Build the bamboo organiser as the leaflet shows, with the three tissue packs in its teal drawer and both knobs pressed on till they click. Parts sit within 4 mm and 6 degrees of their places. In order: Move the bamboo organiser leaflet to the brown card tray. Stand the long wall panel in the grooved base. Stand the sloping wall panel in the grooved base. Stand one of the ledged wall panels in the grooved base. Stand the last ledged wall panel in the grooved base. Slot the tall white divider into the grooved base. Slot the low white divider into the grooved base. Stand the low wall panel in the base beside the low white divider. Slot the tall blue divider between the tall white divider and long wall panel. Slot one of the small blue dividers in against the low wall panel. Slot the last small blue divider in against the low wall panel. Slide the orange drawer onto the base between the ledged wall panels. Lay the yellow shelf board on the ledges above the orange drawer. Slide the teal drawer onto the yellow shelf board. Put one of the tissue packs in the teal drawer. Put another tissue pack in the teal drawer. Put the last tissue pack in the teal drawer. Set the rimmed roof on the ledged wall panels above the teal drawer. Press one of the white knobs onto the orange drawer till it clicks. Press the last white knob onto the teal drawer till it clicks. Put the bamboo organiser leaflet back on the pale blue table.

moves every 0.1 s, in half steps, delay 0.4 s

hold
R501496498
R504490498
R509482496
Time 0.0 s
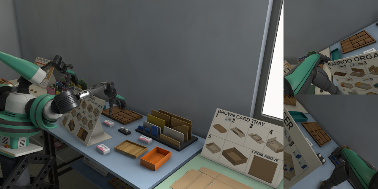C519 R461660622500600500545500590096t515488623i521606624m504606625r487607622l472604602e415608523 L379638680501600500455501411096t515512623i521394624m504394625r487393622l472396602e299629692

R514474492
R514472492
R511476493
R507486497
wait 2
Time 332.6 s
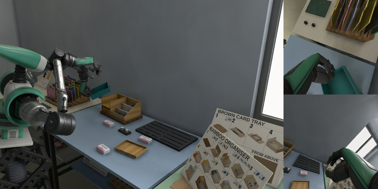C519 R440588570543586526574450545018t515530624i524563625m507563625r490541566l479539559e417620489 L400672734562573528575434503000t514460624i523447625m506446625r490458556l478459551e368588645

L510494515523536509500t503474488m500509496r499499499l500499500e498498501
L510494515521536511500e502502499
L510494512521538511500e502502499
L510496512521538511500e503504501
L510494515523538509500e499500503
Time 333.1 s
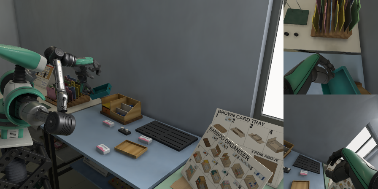C519 R440588570543586526574450545018t515530624i524563625m507563625r490541566l479539559e418620489 L403671737569570520572439467000t514460624i523448625m506446625r490458556l478459551e362580650

L510494515523538509500e499500506
L509494514523538509500e498502508
L510494512521538511500e498502508
L511494514521538511500t504475488i498511495e498502511
L511494514521538511500e495500515
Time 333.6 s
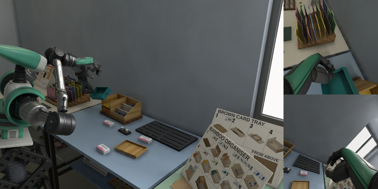C519 R440588570543586526574450545018t515530624i524563625m507563625r490541566l479539559e417620489 L406670741567573511560455434000t514460624i523448625m507445625r489457556l478458551e362581650

L511494514517538513500e493500519
L511494514517538515500e492500521
L514494515513540518500e492502524
L513494513512540519500
L514492515507538519500
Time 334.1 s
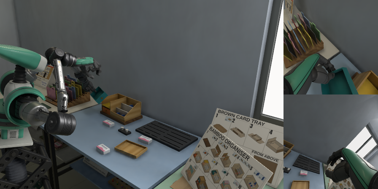C519 R440588570543586526574450545018t515530624i524563625m507563625r490541566l479539559e418620490 L408669744563578504538474411000t514460624i525449625m507445625r489457556l478458551e362582652

L514492515506538520500t505474488i496509496e490506530
L514494515507538522500e490508532
L514492515507538522500e488508534
L514494515505538523500e493516530
L514492515505536523500e495518527
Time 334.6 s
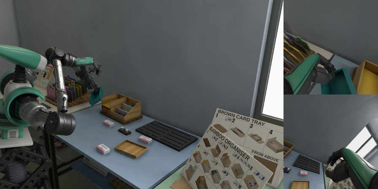C519 R440588570543586526574450545018t515530624i524563625m507563625r490541566l479539559e417620489 L411668747549587494508488401000t514460624i525449625m507445625r489457556l478458551e361583658

L508496509504522514500
hold
hold
hold
L499498498498500501500
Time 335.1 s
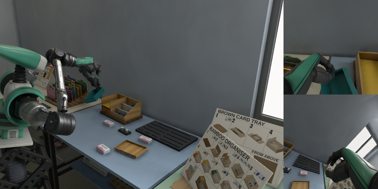C519 R440588570543586526574450545018t515530624i524563625m507563625r490541566l479539559e418620489 L414667751527595486477492403000t514460624i523448625m507445625r489457556l478458551e359586666

hold
Lt506474488m499511494
hold
L504498502500508504500
L510496508503522512500
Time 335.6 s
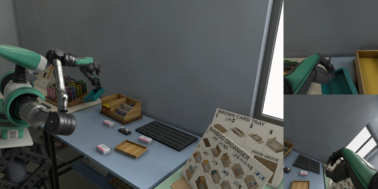C519 R440588570543586526574450545018t515530624i524563625m507563625r490541566l479539559e418620490 L414667751525596486474493404000t514460624i523448625m507445625r489457556l478458551e359587666

L513494513506534520500m498509496e512534516
L514494515505538523500e516544514
L515502512505536523500e517550515
L514512510506532520500e513550518
L513528509503528517500e507552519
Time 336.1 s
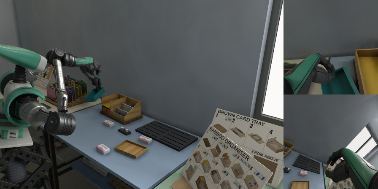C519 R440588570543586526574450545018t515530624i524563625m507563625r490541566l479539559e418620490 L415667752520597485468492405000t515460624i523448625m507446625r489457556l478458551e359588667

Re500500500 L509544506503522512500e509554518
L506564506501514509500e506556513
L505574504503510505500e508556509
L498588501
L500588500501502502500
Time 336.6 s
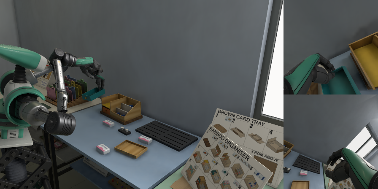C519 R440588570543586526574450545018t515530624i524563625m507563625r490541566l479539559e418620490 L418669755497599488444488418000t515460624i523447625m506446625r489457556l478458551e362600671

L500578500
L498566501
L498546501
L498530501
L500516500
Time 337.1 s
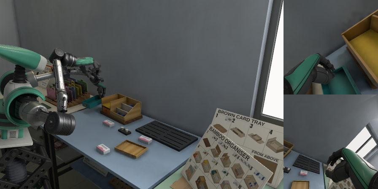C519 R440588570543586526574450545018t515530624i524563625m507563625r490541566l479539559e417620489 L418688756491599489438486423000t515460624i523447625m506446625r489457556l478458551e364615674

hold
hold
hold
hold
hold
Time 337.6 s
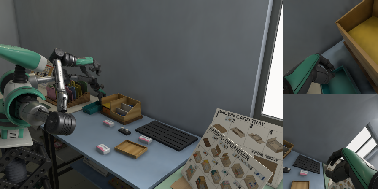C519 R440588570543586526574450545018t515530624i524563625m507563625r490541566l479539559e417620489 L418700756491599489438486423000t515460624i523447625m506446625r489457556l478458551e363623676

L500500500498500501500
L503504501497500502500
L504508502495498503500
L503508505493498504500
L502510503494498506500
L501508502495498503500
L500506500497498502500e458540534
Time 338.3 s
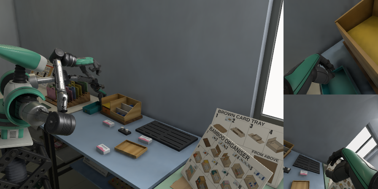C519 R440588570543586526574450545018t515530624i524563625m507563625r490541566l479539559e417620489 L419701756490599488438485423000t515460624i523447625m506446625r489457556l478458551e362624677

L499502498e465530527
Le482514513
hold
hold
hold
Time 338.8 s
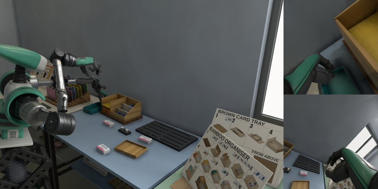C519 R440588570543586526574450545018t515530624i524563625m507563625r490541566l479539559e417620489 L419703756487598484440480422000t515460624i523447625m506446625r489457556l478458551e354634684

Lt502485494i499506498m500505498
Lt500499500i500501500m500501500
Lt500501500i500499500m500499500
Lt500501500i500498500m500498500
Lt500501500i500498500m500498500
Lt500502500i500497500m500497500
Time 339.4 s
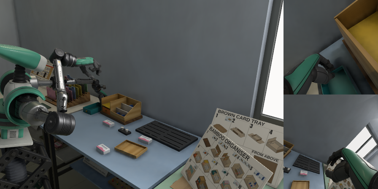C519 R440588570543586526574450545018t515530624i524563625m507563625r490541566l479539559e417620489 L419703756487598484440480422000t515460624i524447625m506446625r489457556l478458551e352636686

Lt501508499i500492500m500493500r500501502l500501501
Lt501507499r500502506l501502505
Lr500501504l500501503
Lt500502500r501503504l501501505
Lr501502504l500500503
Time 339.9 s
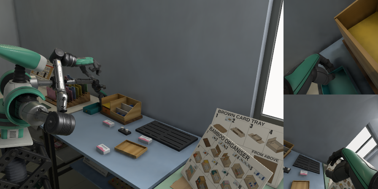C519 R440588570543586526574450545018t515530624i524563625m507563625r490541566l479539559e417620489 L419703756487598484440480422006t514464625i524443625m506442625r489457556l478458551e352636686

Ll500500502
Lr500500502l500500502
Lr500499502l501501502
hold
hold
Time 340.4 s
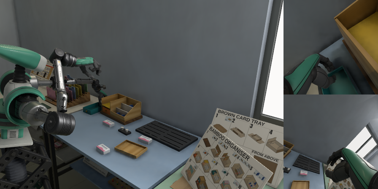C519 R440588570543586526574450545018t515530624i524563625m507563625r490541566l479539559e417620489 L419703756487598484440479422018t515470624i524437626m506437625r490461563l478460557e352636686

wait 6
L498498501
hold
L501498502
L501498502
hold
L500498500
L500496500
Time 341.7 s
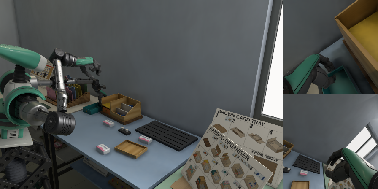C519 R440588570543586526574450545018t515530624i524563625m507563625r490541566l479539559e417620489 L419703756487598484440479422018t515470624i524437626m506437625r491460566l479461559e352636686

L501496502
hold
L503500501
L503496501502500499500
hold
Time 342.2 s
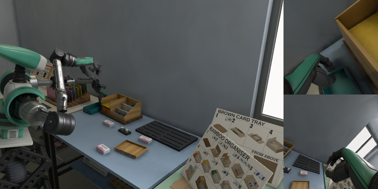C519 R440588570543586526574450545018t515530624i524563625m507563625r490541566l479539559e417620489 L419702756488598484440480422018t515470624i524437626m506437625r491460566l479461559e352635686

L499498498
L501498497
L502498499
Le500494500
L500498500
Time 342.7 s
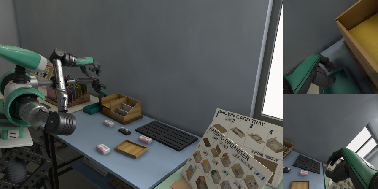C519 R440588570543586526574450545018t515530624i524563625m507563625r490541566l479539559e418620490 L420702757488598484440480422018t515470624i524437626m506437625r491460566l479461559e353636686

L501498497500502500500
hold
L502500499
L503496501t500504500i500496500m500496500
L502488499e499522491
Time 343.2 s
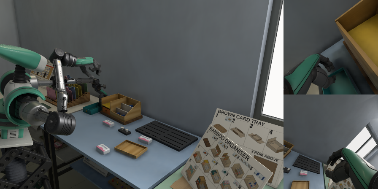C519 R440588570543586526574450545018t515530624i524563625m507563625r490541566l479539559e417620489 L420702756488598485440480422018t515470624i524437626m506437625r491460566l479461559e353635686

L497480499500502500500e497544488
L496464500501506497500e497556481
L488456496501512494500e502576470
Re493492493 L477460479502518492500e544590416
L459460469506522487500
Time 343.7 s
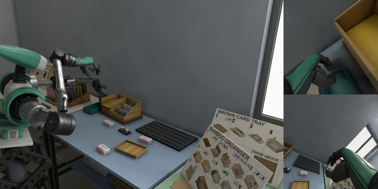C519 R440588570543586526574450545018t515530624i524563625m507563625r490541566l479539559e418620489 L420702755487598484439479423025t515473624i524434625m506434625r491460566l479461559e352636686

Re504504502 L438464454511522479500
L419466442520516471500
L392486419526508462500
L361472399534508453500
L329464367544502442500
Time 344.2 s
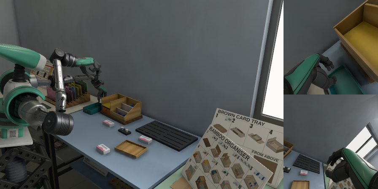C519 R440588570543587526574450545018t515530624i524563625m507563625r490541566l479539559e416619488 L418694755485597482432477431026t515474624i524433626m506433625r491460566l479461559e348636689

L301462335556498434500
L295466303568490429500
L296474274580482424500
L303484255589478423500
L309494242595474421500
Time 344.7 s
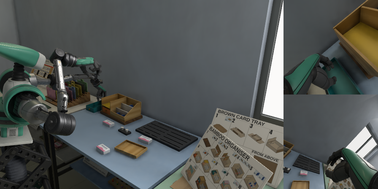C519 R440588570543586526574450545018t515530624i524563625m507563625r490541566l479539559e417620489 L417692754485597481429476434026t515474624i524433626m506433625r491460566l479461559e347634689

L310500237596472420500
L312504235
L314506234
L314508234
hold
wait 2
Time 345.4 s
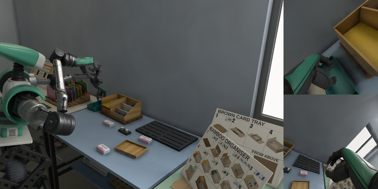C519 R440588570543586526574450545018t515530624i524563625m507563625r490541566l479539559e417620489 L417692754485597481429476434026t515474624i524433626m506433625r491460566l479461559e347634689

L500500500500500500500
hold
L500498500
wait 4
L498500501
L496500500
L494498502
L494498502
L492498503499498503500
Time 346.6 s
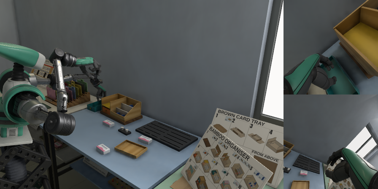C519 R440588570543586526574450545018t515530624i524563625m507563625r490541566l479539559e417620489 L417692754485597481429476434026t515474624i524433626m506433625r491460566l479461559e347634689

L490498504
L490498506e494490506
L488498507e494492509
L486496509498498501500e494488506
L484496508e495492508
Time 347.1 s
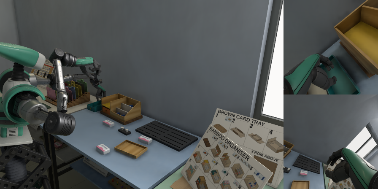C519 R440588570543586526574450545018t515530624i524563625m507563625r490541566l479539559e417620489 L415692755484597481429475434026t515474624i524433626m506433625r491460566l479461559e346634689

L483496511499498503500e495490508
L484492512e494488506
L482492513501498502500e495488508
L482486516501496502500e494486506
L480486517e494486506
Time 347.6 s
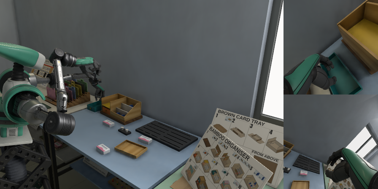C519 R440588570543586526574450545018t515530624i524563625m507563625r490541566l479539559e417620489 L412692757483596479431473433026t515474624i524433626m506433625r491460566l479461559e345632690

L481484519500496500500e496484505
L481480522502496499500e497482507
L481476522503496501500e496482505
L481472522503496501500e496482505
L482470523504496500500e496484505
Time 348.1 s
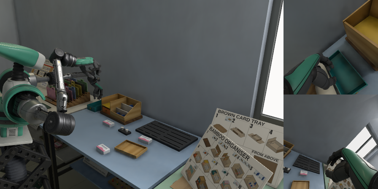C519 R440588570543586526574450545018t515530624i524563625m507563625r490541566l479539559e417620489 L408690760482596479432472432026t515474624i524433626m506433625r491460566l479461559e344629692

L484466527505498497500e498482504
L487462525505498497500e498480501
L488460522506500498500e499480503
L492454521507500496500e501482502
L497452521507502496500e502480499
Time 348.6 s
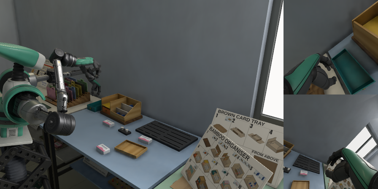C519 R440588570543586526574450545018t515530624i524563625m507563625r490541566l479539559e417620490 L403684766482596481435474429026t515474624i524433626m506433625r491460566l479461559e343625693

L499450517508502495500e503482501
L502450515510504496500e504484500
L507444512508506495500e503480498
L510450508508508497500e504484495
L515448505510508496500e505486497
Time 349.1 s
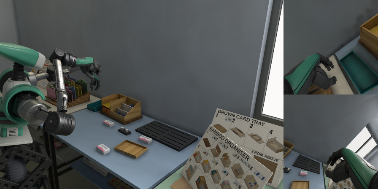C519 R440588570543586526574450545018t515530624i524563625m507563625r490541566l479539559e417620489 L401674772485598486434480427026t515474624i524433626m506433625r491460566l479461559e342620693

L519450500510508496500e505488497
L521450496508508497500e505488492
Re499500498 L524456490507508496500e505492497
L528460487504506495500e504494495
L527464490503504493500e500492496
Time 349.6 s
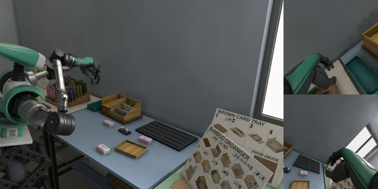C519 R440588570543586526574450545018t515530624i524563625m507563625r490541566l479539559e417620490 L403661775488599494430487430026t515474624i524433626m506433625r491460566l479461559e344615693

L526474486501504494500e499498498
L527476483e496496498
L525482480501502497500e500500500
L524490478498502497500e500498500
L523498476496502498500e503500501
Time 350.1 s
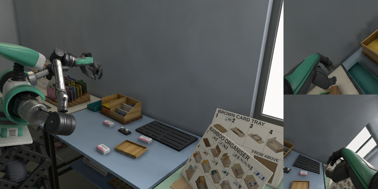C519 R440588570543586526574450545018t515530624i524563625m507563625r490541566l479539559e418620490 L408651773490600500426493433026t515474624i524433626m506433625r491460566l479461559e345612691

L521500477494502499500e502500496
L519504478496502500500e502500499
L517508478494502502500e502500496
Re499500498 L512512478494500502500e500502500
L511516476492500503500e501504497
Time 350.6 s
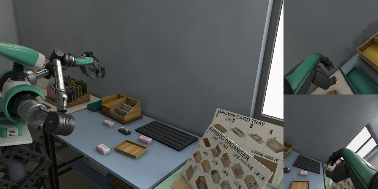C519 R440588570543586526574450545018t515530624i524563625m507563625r490541566l479539559e417620489 L414647769493600500425495434026t515474624i524433626m506433625r491460566l479461559e346612691

L508516479492500503500e499502498
L503524479492500503500e498506504
L503522482492500503500e498504504
L499522484492498503500e499502503
Re500506504 L498524485492498505500e502504499
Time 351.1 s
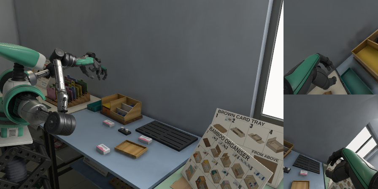C519 R440588570543586526574450545018t515530624i524563625m507563625r490541566l479539559e417620490 L419649763492600496425491435026t515474624i524433626m506433625r491460566l479461559e347612690

L499520487493498504500e501502502
L497522488493498504500e499504503
L496516490492498503500
L492516491493496504500
L495516492495496503500
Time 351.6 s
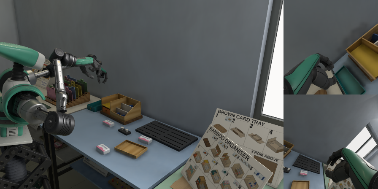C519 R440588570543586526574449545018t515530624i524563625m507563625r490541566l479539559e417620489 L419654759489599489426484435026t515474624i524433626m506433625r491460566l479461559e346613691

L494514494497498502500
L495510496497498502500
L495508496497498502500
L498506497
L498504497
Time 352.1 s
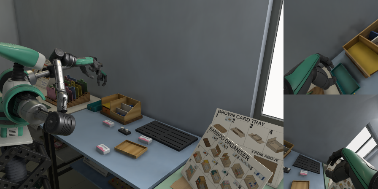C519 R440588570543586526574450545018t515530624i524563625m507563625r490541566l479539559e417620489 L418659756486598483428478434026t515474624i524433626m506433625r491460566l479461559e346614691

Le498492501
Re500500500
hold
hold
hold
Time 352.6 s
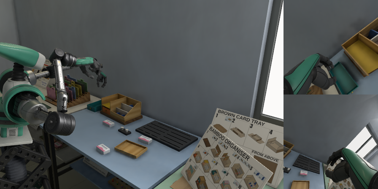C519 R440588570543586526574450545018t515530624i524563625m507563625r490541566l479539559e417620489 L417661755485597481429476434026t515474624i524433626m506433625r491460566l479461559e345616691

hold
L494506494502500499500
L489512486505498497500
L476524477507496493500
L469530465511496491500e385508546
